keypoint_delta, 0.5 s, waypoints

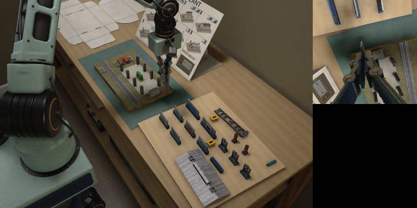R 14 733 827, 0 100 0, -86 0 -52, 2. Base. Camera 871, -2 73 68, 100 2 0

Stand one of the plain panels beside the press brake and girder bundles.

R403504680495500497503500501
